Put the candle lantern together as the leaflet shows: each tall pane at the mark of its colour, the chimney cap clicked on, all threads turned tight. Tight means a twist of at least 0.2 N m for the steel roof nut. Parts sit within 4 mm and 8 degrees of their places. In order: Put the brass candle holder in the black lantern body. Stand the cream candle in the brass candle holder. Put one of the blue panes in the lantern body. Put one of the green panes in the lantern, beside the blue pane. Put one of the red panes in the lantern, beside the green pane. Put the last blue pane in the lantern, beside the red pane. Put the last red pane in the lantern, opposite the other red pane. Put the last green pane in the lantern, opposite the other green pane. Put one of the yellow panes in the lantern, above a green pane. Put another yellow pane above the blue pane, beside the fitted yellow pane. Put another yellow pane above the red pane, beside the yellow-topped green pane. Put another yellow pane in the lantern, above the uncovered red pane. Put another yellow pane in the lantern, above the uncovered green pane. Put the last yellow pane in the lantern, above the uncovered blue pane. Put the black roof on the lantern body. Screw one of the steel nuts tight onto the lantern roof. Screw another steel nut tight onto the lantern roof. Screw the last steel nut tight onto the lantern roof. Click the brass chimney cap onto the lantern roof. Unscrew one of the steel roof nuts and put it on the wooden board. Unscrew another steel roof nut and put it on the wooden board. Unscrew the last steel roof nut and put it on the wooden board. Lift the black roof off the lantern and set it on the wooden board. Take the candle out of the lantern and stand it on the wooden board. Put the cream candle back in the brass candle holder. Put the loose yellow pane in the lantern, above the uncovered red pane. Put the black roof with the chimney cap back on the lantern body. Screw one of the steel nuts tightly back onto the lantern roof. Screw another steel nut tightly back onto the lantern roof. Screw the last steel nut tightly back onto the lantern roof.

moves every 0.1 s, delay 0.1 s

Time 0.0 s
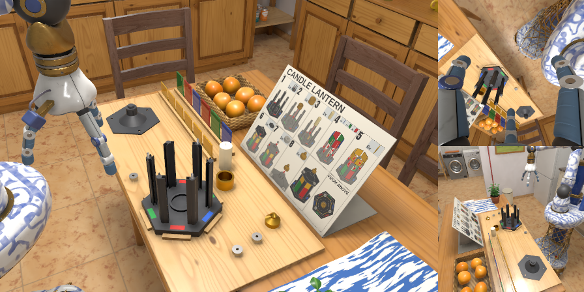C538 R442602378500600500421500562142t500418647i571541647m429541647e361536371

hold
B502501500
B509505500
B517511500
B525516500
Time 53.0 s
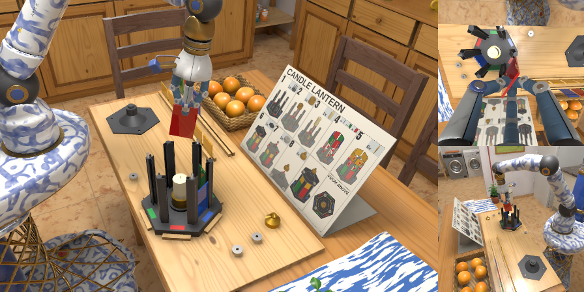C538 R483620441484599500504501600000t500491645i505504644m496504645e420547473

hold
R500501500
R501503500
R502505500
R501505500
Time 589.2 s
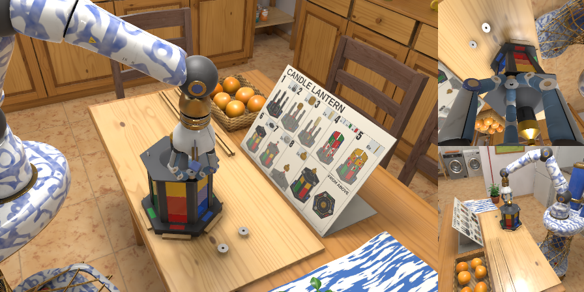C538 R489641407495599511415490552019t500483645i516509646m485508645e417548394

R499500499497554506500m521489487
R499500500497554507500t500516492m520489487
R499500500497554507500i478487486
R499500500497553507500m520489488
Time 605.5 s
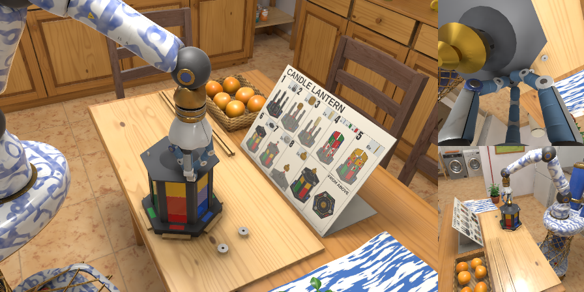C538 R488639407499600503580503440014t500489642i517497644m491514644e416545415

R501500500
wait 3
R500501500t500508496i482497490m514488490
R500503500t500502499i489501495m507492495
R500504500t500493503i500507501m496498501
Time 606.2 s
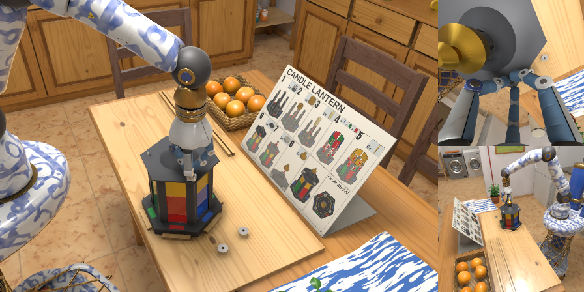C538 R488639407499600503580503440014t500488643i516496643m491514644e416545415

Rt500488504i506511503m491501502
Rt500487505i507512504m489501503
Rt500485505i507512503m488501503
Rt500485505i501509501m493498501
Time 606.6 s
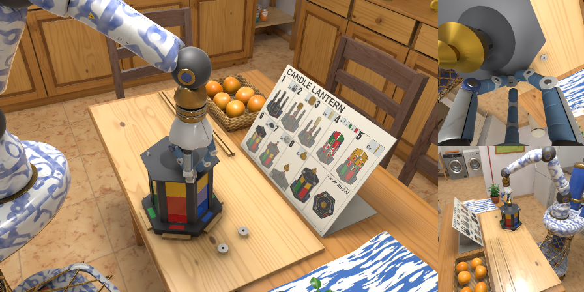C538 R488639407499600503580503440024t500485643i521506646m483514646e416545415

Rt500489503i498505500m498497500
Rt500501500
Rt500504499i499500500
Rt500505499
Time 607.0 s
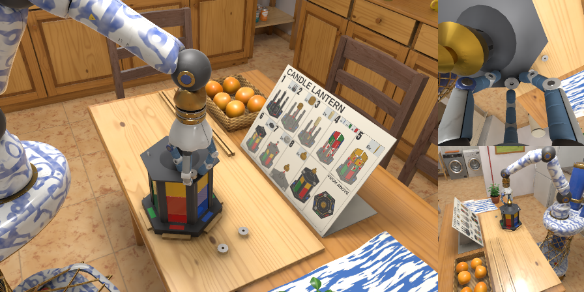C538 R488640407499600503580503440035t500473648i521512647m479512646e416545415

Ri500499500
R500499500
R500496500
R500494500501492500500
R500495500502472500500
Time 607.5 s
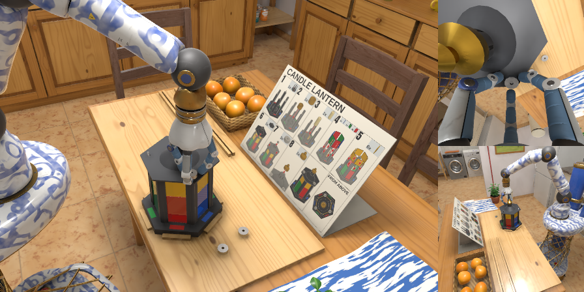C538 R488640407499600503580503440032t500476647i521512647m479512646e416545415

R500496500504455500500
R500498500505449499500
R500500500504449498500t500501500i499500500m501500500
R500500501500449496500t500506498i493496497m507497497
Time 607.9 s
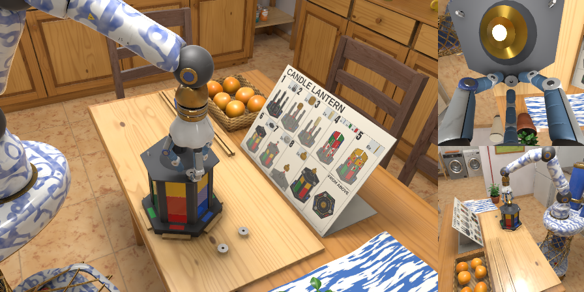C538 R488638407497600506600504494032t500476647i521512646m479512646e416545412

R500500501497456495500t500501500i499500500m501500500
R500500500498477497500t500506498i493496497m507496497
R500500500t500499501i502501502m498501502
Ri502501501
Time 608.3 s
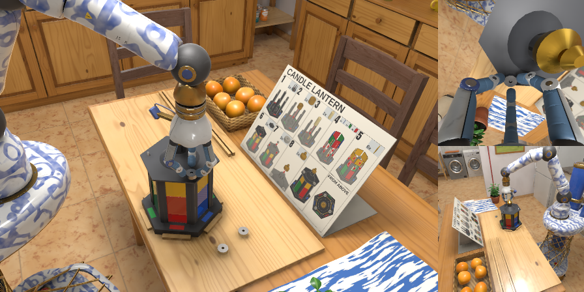C538 R488638408499600503586499551024t500479646i517510645m483510645e414544410

Rt500497501
hold
hold
hold
R500503500
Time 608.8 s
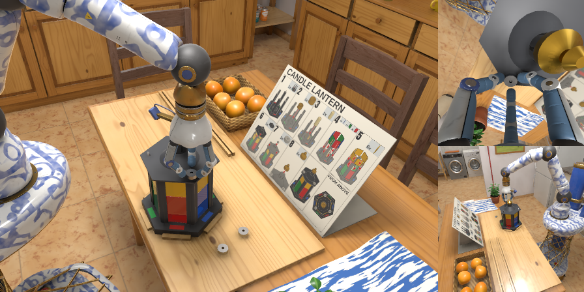C538 R488638408499600503586499551028t500478647i519511646m481511647e414544410

R500507499t500503500i498499500m503498500
R500506499t500505500i496498500m504497500
R500504500
Rt500505498i493496497m508495496
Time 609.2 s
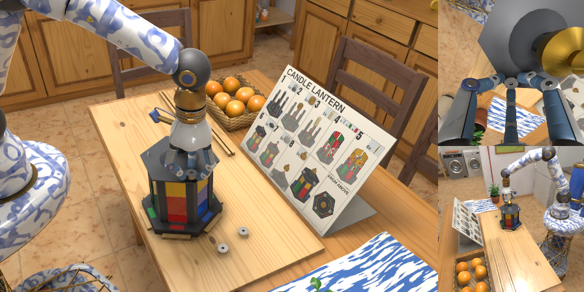C538 R488640407499600503586499551024t500481647i518510646m483510647e415544410

Rt500509495i487492492m515491491
Ri487492492m515491491
Rt500507497i491494495m511493494
R499499500500506500500t500510495i488493493m514491492
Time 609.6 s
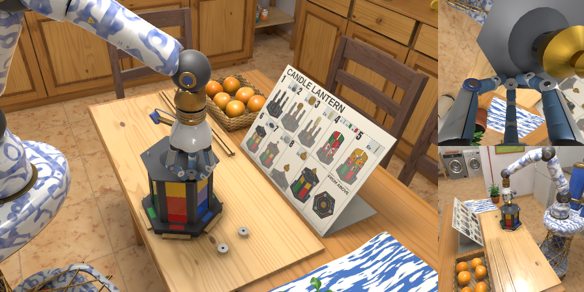C538 R488641407499600503586499551020t500482646i515509645m484509646e415545410

R499499500499513501500t500514493i483490490m519488488
R499499500499515501500t500516491i480489487m521486485
R499499500500516500500t500517491i478488486m522484484
R499499500500516500500i477489485m521483484
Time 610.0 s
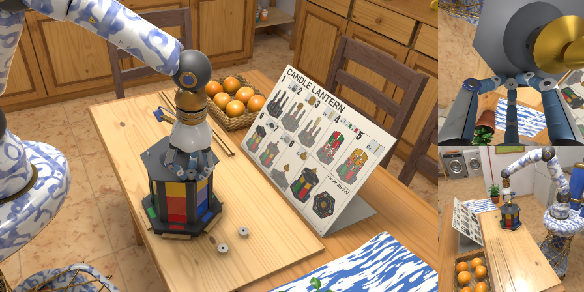C538 R488641407499600502593500538019t500483645i516508645m486511646e416545411

R500499501500516501500t500518490i474489484m522481484
R500499501500516501500t500519489i473490483m521480483
R499499501500515500500
R500499502500512500500i471492483m521484485
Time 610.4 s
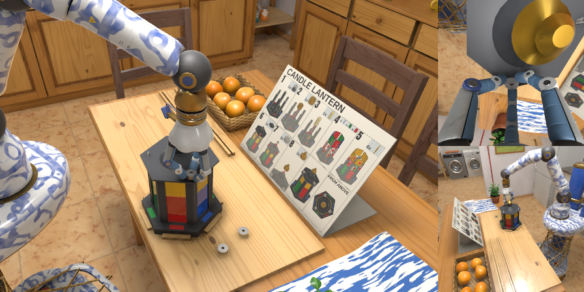C538 R488641407498600503599501515018t500483645i518505645m487509645e416545412

R500499502500508500500i470492482
R500499502500506500500i469493481m521484484
R500499501500506500500
R501499501500506500500
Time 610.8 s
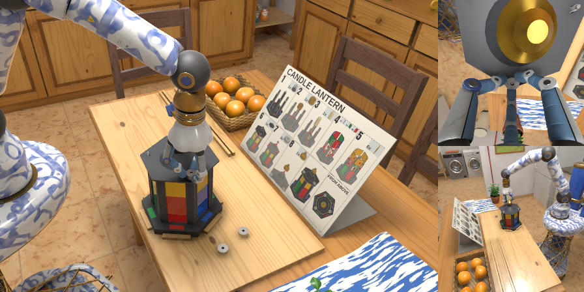C538 R488641407499600503600501502018t500484645i518505645m487509645e416545413

R501499501500506500500t500519489i469494481m523481482
R500499500500505500500t500520489i469495482m524480481
R500499500500505500500i469496481m525479480
R500499500500506500500
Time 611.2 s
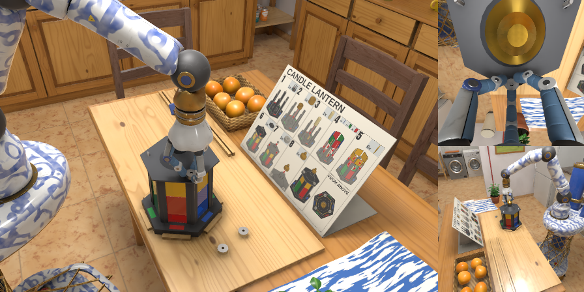C538 R488641407499600503600501494018t500484644i517504645m486510645e415545413

R501499500500506500500i468497482m524478481
R501499500500506501500
R500499499500505501500t501519489i468498482m523478481
R500499499500505500500t501518490i469499483m522477481
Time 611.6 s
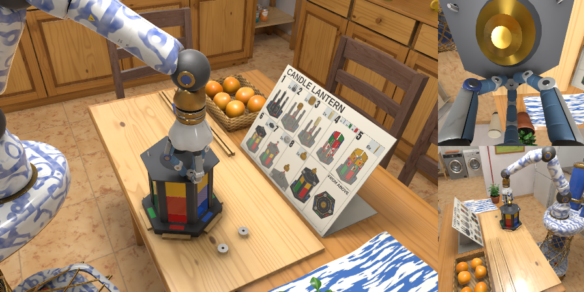C538 R488641408499600502599502485017t500484644i516504644m486511646e416545414

R500499499500506500500
R500499499500506500500t501517490i469501483
R500499499500506500500t501517490i469502483m521476481
R500499499500506500500
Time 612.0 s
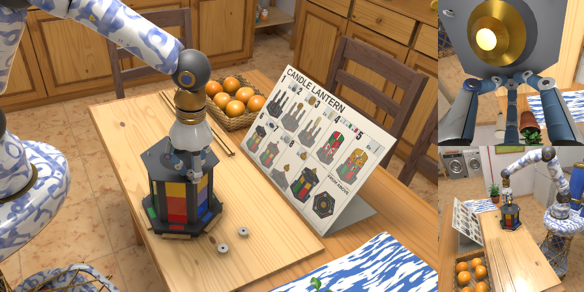C538 R488641407499600502598502478018t500484644i516504644m486511646e416545414

R500499499500506500500
R500499499501506500500t501518490i468502483m521475481
R500500500500498500500
Rt501517491i468503483m521474481
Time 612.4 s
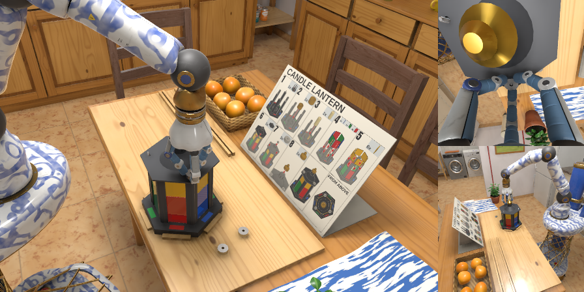C538 R488641408499600503596501471018t500484644i516504644m486511646e416545414

hold
hold
hold
Rt501511495i480499491m516486490
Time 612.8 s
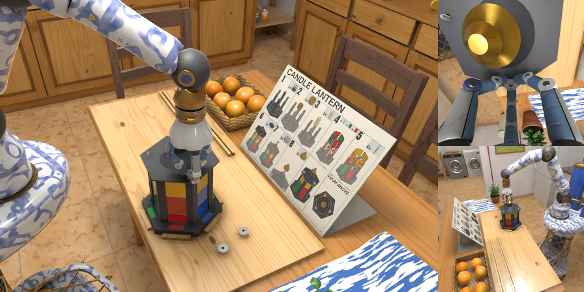C538 R488641408499600502597501475018t500484645i515506645m484510646e416544415

Rt500502499i497500499m503497499
R500499499t500499500i501500500m499500500
Rt500499500i501501500m499500500
Rt500499500i500502500m498500500
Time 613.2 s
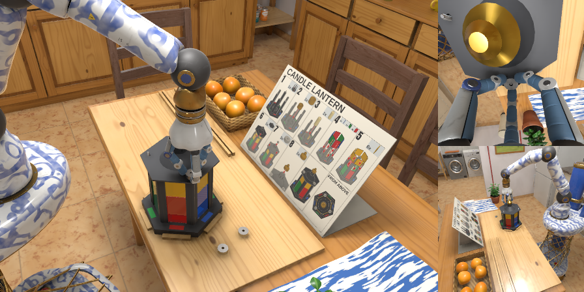C538 R488641408499600502597501475022t500482645i517506645m484512647e415544415

hold
Ri499501499
Rt500500499i499501499
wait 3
Ri498500499
hold
hold
R500498500
R500492499
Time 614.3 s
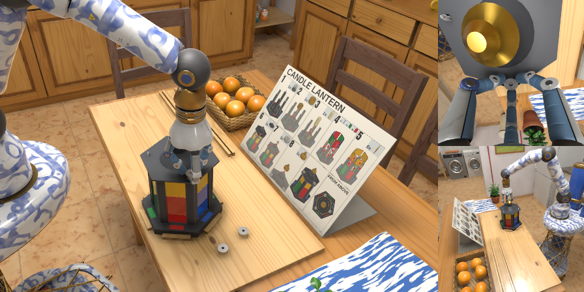C538 R488640408499600502597501474024t500481645i517508645m482512647e416545415

R500482499t500495501i503503501m496502500
R500469499t500493502i506505502m494502500
R505467496500497500500t500493502i507505502
R515478486500489500500t500495501
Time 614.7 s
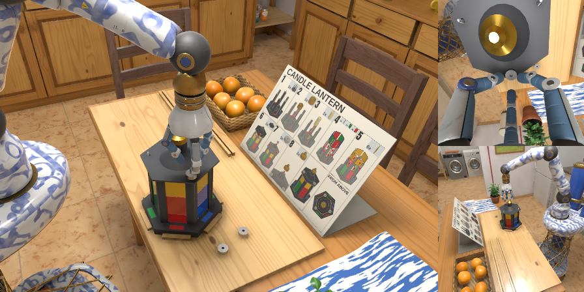C538 R488630407500600502597501475032t500476646i520511645m478513647e413543414

R524496477500479500500i503502501
R528515472500469500500
R527530472500462500500
R524539476500460499500
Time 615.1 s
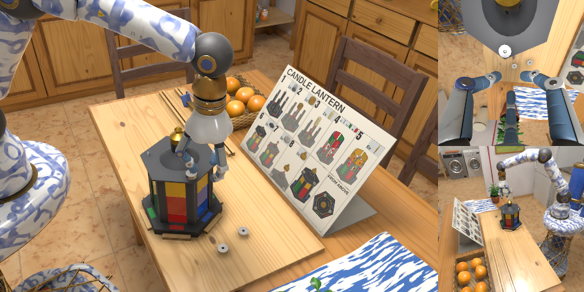C538 R499631397498600502599501512039t500472646i524513647m476514647e421548410

R519544481500461498500
R513548486500461498500
R508550491500461498500
R505552495500463498500
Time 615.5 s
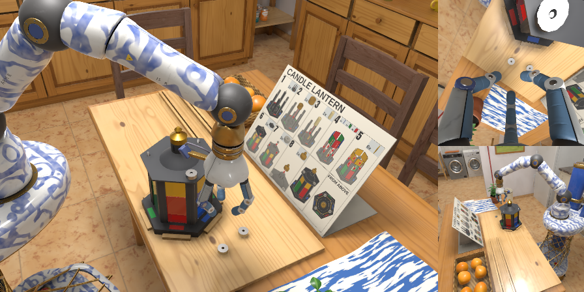C538 R507651389499600501575500566039t500472646i524513647m476514647e432558403

R502551498500469499500
R500548500500481499500
R499540501500492499500
R499527501499497499500
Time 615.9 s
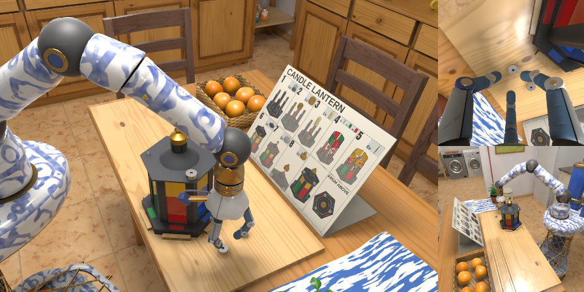C538 R508672389499600501546500589039t500472646i524513647m476514647e439567398

R499516501
R499507500
hold
R500500500
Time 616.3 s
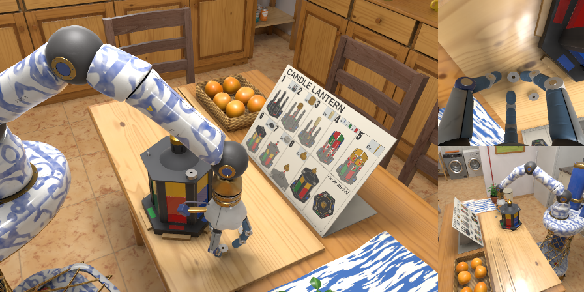C538 R508679389500600500544500590039t500472646i524513647m476514647e441570398

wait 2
R499505502t500501500i498499500m501499500
R499511504t500507500i495498500m506496500
R499513503t500510500m509495500
R500512501t500505500i495498500m505498500
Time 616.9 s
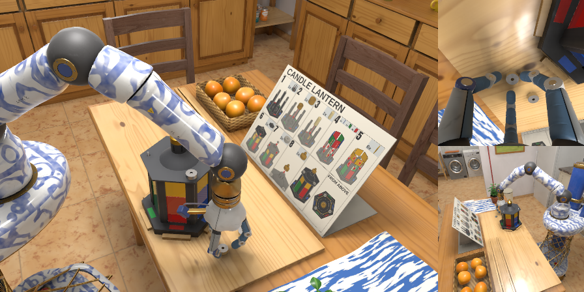C538 R507681390500600500544500590036t500474646i523513647m477513647e442571398

R500507501t500505500i495497500m505498500
Rt500501500i498498500m501500500
Rt500509496i489494494m512493494
Rt500517491i480488487m522487486
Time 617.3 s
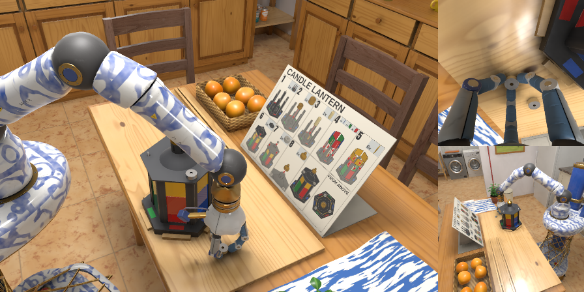C538 R508684390500600500544500590023t500481647i518510647m483510647e443573398

Rt500518490i478488486m523486485
Rt500516492i481489488m521488487
hold
Rt500516492i480488488m522489487
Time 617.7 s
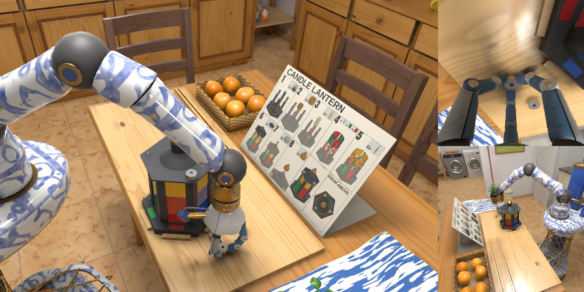C538 R507684390500600500544500590019t500483645i516509645m485508646e443573398

R500499500
R500493500
R500485500
R500473500
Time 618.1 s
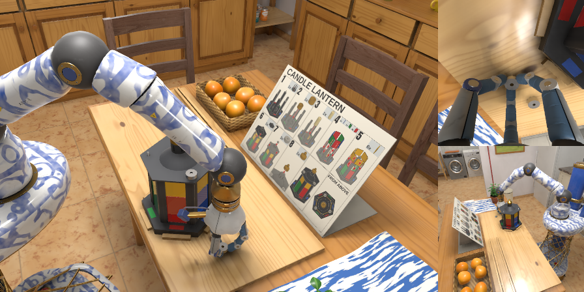C538 R508683390500600500544500590019t500483645i516509645m485508646e443572398

R500462500
R500455500500496500500
R500451500501491500500
R500449501501485501500
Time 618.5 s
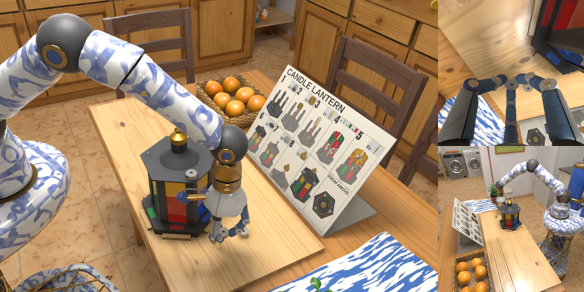C538 R507668390501600500542500591019t500483645i516509645m486508646e437565399

R500448504500480500500
R498450510500476500500
R495453518500474500500
R493459527500474500500
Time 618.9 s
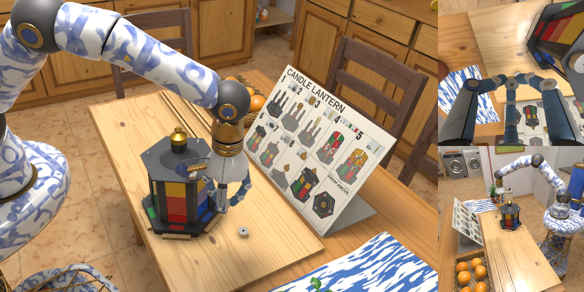C538 R507645392501600500514500599019t500483645i516509645m486508646e430557399

R491463534500474501500
R489466538500474501500
R488468539500474500500
R488470540500474500500
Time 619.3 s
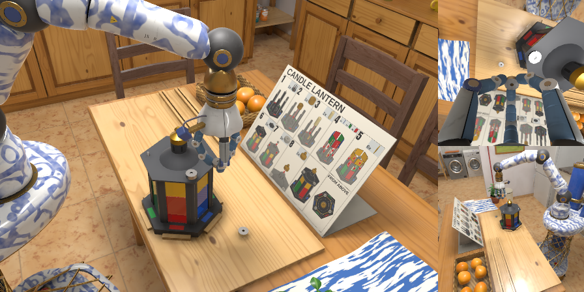C538 R502628406501600500474500597019t500483645i516509645m486508646e422550404

R488472541501475500500
R488479544501475501500
R487488546500474501500
R487505543500477500500i480489488m521489487
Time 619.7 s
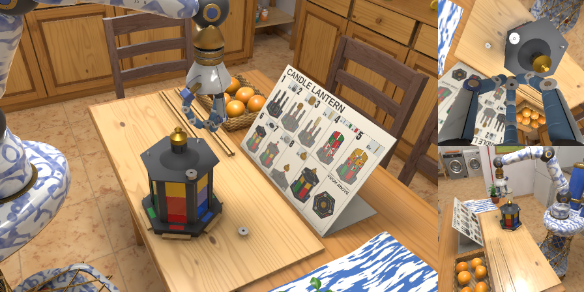C538 R496616424501600500439501579019t500483645i516509645m486508646e416545409

R488522537500481500500
R492533525501487500500
R496536512501493500500
R498529504500497500500
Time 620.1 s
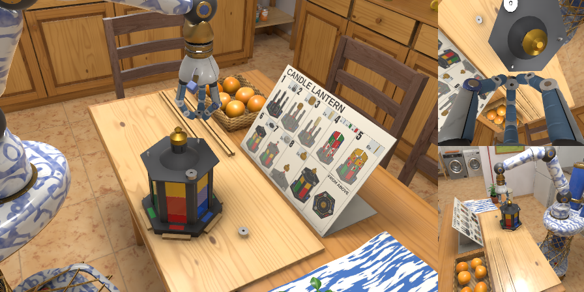C538 R491624440501600500419501558019t500483645i516509645m486508646e416545413

R499518501
R500509500
hold
hold
